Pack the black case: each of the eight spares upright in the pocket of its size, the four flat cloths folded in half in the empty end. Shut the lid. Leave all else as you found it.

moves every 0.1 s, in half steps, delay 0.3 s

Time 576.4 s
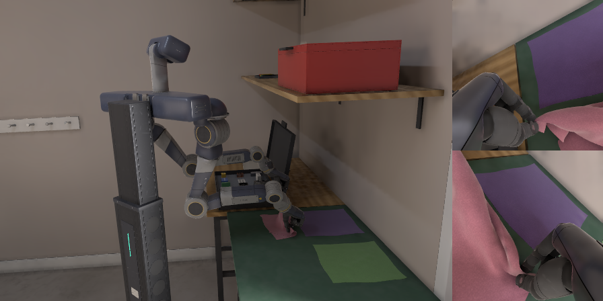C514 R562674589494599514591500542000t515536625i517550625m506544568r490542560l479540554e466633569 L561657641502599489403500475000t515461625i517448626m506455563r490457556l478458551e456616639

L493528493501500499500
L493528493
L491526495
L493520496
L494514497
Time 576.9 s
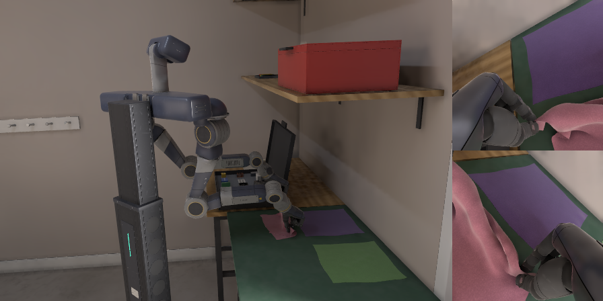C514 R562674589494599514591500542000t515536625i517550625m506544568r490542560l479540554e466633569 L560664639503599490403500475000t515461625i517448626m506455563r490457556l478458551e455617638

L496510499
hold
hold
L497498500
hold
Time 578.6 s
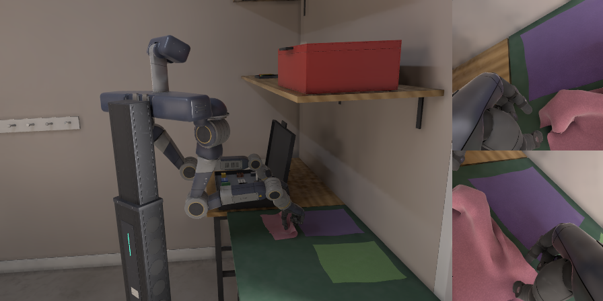C514 R561670589494599514591500542015t515526624i515568625m506544574r491540565l478540558e466633568 L559664639503599490403500476015t515474625i515432626m506456572r490459564l479461559e453618638

R480478490490516496500 L468486490504518501500
R475480486488518495500 L463492488506518503500
R472486486490514496500 L460496488506516503500
R475492486 L464498489
R480498487497502500500 L467504492500504500500
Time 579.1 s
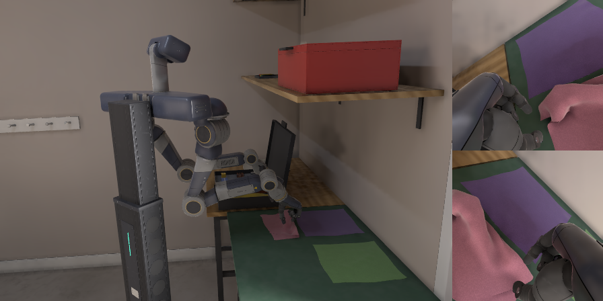C514 R559663586496600509594501534015t515526624i515568625m506544574r491540566l478539560e463632571 L553659637501600493401500485015t515474625i515432626m506457574r490460566l479461559e450621638

R481500491 L470508494
R483502492 L474510496
R487502494 L479510497
R490500496 L486508498
L493504499
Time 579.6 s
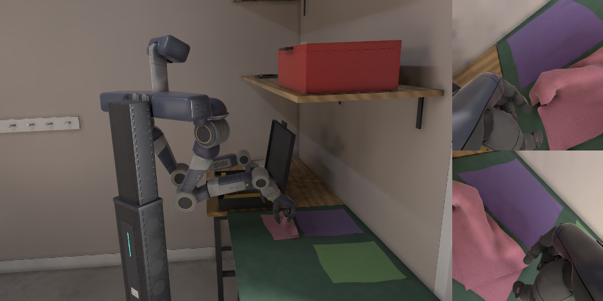C514 R553662583497600505595501530015t515526624i515568625m506544574r491540566l478539560e456628575 L544660635500600494400499492015t515474625i515432626m506457574r490460566l479461559e443626638

hold
R499500499
hold
L497500500
R499506499500502500500 L497506500
R497516497501504501500 L499514499
R496526496503508500500 L499524499
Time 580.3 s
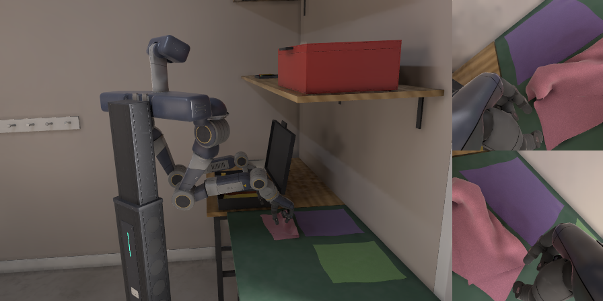C514 R552662582497600505595501530015t515526624i515568625m506544574r491540566l478539560e454627576 L542662634500600494400499491015t515474625i515432626m506457574r490460566l479461559e440627637

R496534496503510500500 L500532500497500500500
R496536496503510500500 L500536500
R496534496503510500500e492492517 L500536500499498499500
R496532496501510501500 L501532499499498499500
R496526496500508500500 L500526500
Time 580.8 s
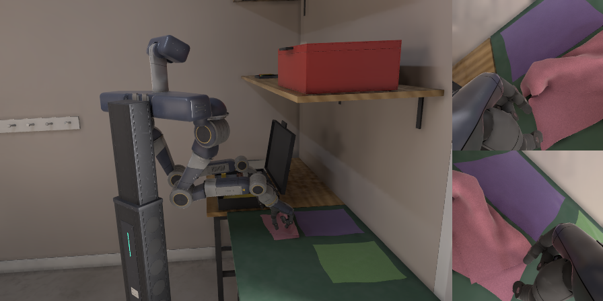C514 R551669582497600507597501524015t515526624i515568625m506544574r491540566l478539560e452626577 L542668635499600493400499491015t515474625i515432626m506457574r490460566l479461559e439628637

R496520499501506499500 L500518500499500499500
R497514497 L499514499
hold
R499500499500500500500 L499502499
hold
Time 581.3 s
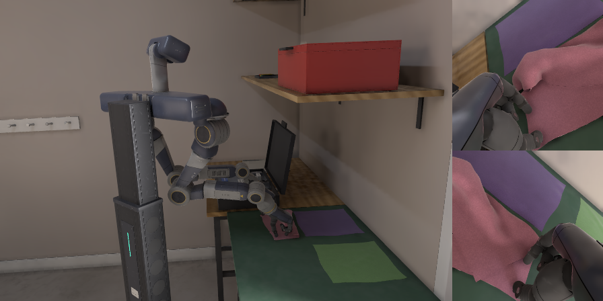C514 R551676581498600509599501517015t515526624i515568625m506544574r491540566l478539560e450624581 L543676634500600492400499491015t515474625i515432626m506457574r490460566l479461559e439628637

hold
L497498500
R497500500 L497502500
R497502500 L497506500
R497504500 L499510499
L497514497
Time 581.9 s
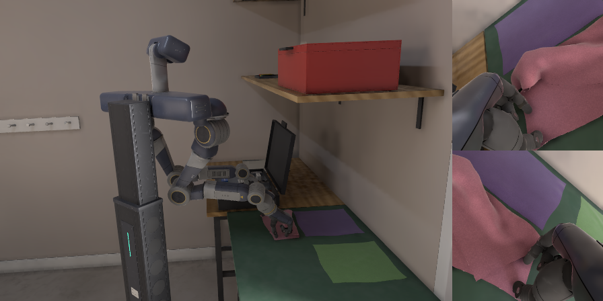C514 R551677581498600509599501516015t515526624i515568625m506544574r491540566l478539560e450624580 L543677634500600492400499491015t515474625i515432626m506457574r490460566l479461559e439628637

Ri500500501 L496514499499500501500t499499500
R500504500 L496514499
R500506500
Ri499501500
L496512499
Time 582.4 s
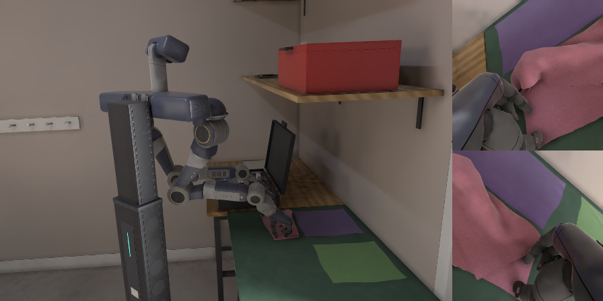C514 R550677581498600509599501516014t515526624i515568625m506544574r491540566l478539560e450624580 L543677634501600491400500491015t515475625i515432625m506457574r490460566l479461559e439628637

hold
Lt500498499i499500500
hold
Li499499500
Ri500502501
Rt500502500i500499500 Lt500499500i500501500
R500506500t500505500i500496500 L496512499500500500500t500497501i500504501
R501504501501500499500i500495500 L497512500501500499500
R503504500t500505500 L499512499501500499500i500505500
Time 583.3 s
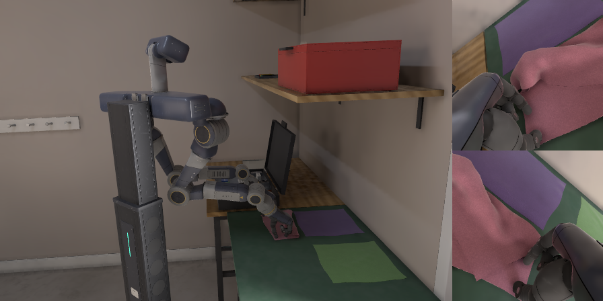C514 R551677581498600509599501516014t515526624i515567625m506544574r491540566l478539560e450624580 L543677634501600491400500491013t515473624i515433625m506457574r490460566l479461559e439628637

R503506500t500504500i501495500 L500512500t500495500i501507500
R504506501t500504500i501495500 L501512499t500495500i501507500
R504506501t499504500i500495500 L503512500t500495500i501506500
R506506500t499504500i500495500 L503510500t500495500i501507500
R506504500t499504500i500495500 L501510499t500495500i501506499
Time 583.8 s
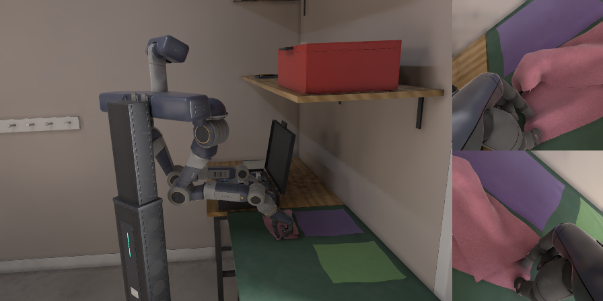C514 R552677581499600509599499516005t516532624i516561625m506544574r491540566l478539560e451625580 L544677634503600492400502491007t515470625i515440626m506456574r490460566l479461559e439628637

R506504500t500505500i501495500 L501510499t500495500i501507499
R506506500t500505500i501495500 L503510500t500495500i501507498
Rt500505500i501495499 Lt500497499
R500504500i501494499 L499508499t500493498i501510497m500500499r500500499l500499499
Ri500496499 Lt501488496i503514495m500500497r500500497l500500497
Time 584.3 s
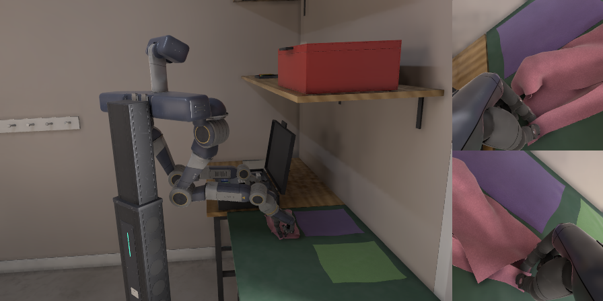C514 R553677582499600509599500517000t515537625i516554626m506544574r491540566l478539560e452626579 L545677635503600492400502491000t515464625i517448626m506456574r490460566l479461559e440627637

Rt500508497i501490497m500500499r500500499l501500499 Lt501487496i503514495l501500497
Rt500513495i502486495m500500497r500500497l501500497 Lm500500497r500500497l501500497
Rt501515495i503485495 L496510499m500500497r500500497l501499497
Rm500500497r500500497l501500497 Lm500500497
Rm500500497r499500497l501500497 Li499513495m500500497r500500497l500500498
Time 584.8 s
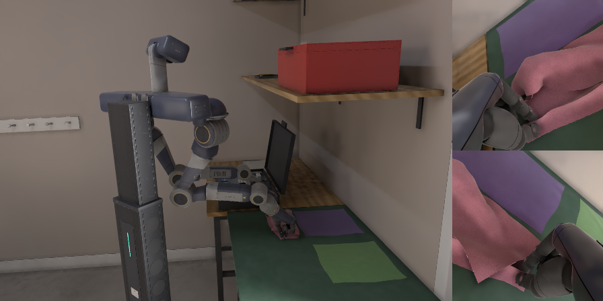C514 R554677582499600509599500516000t515538625i516553626m506544573r491540565l479539559e452626579 L546677635502600492400502491000t516463625i519449626m506456571r490460563l479461557e441627637

Rm500500497 Lm500500497r500500497l500500498
Ri501486495m500500497r500500497l500500498 Lm500500497
Rm500500497r500501497l500500498 Lm500500497r499499498l500499498
Rm500500497l500500498 Lm500500497
Rm500500497r500501498l500501498 Lm500499498l500499499
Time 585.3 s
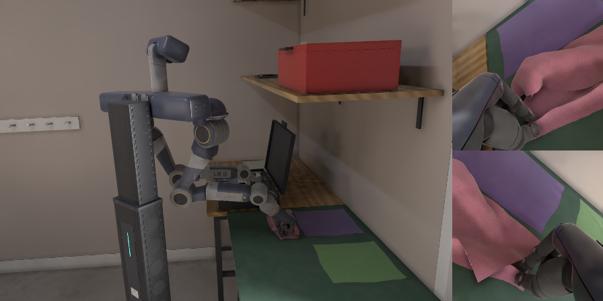C514 R554677581499600509599500516000t517538625i519551626m506544568r490540561l479539555e452626579 L546677635503600492400502491000t515463624i517450625m506456566r491460559l479460553e441627637

Ri497487495m500500497r500501498 Lt501488496r500499499l500499499
R497498500t499514495i496488495m500501498 L496504499t501489497i502512496m500499499
R497490500t500513496i498489496r499501499l500501499 L496496499t501490497i502511496r500499499
R497478500i501489496m500501499r499501499 L496482499r500498499l500499500
R494468500l500501499 L493468499
